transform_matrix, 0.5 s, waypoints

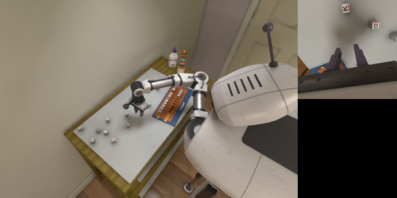R 631 -32 92, 0 0 -100, 100 -1 0, 34. Base. Camera 198 423 967, 40 -51 -76, -78 -63 1
matrix: 0.013 1.000 -0.005 0.631 1.000 -0.013 -0.003 -0.032 -0.003 -0.005 -1.000 0.092; gripper: 0.034
base: 0.000 0.000 0.000

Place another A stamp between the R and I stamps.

matrix: 0.269 0.963 0.002 0.754 0.963 -0.269 -0.002 0.119 -0.001 0.002 -1.000 0.090
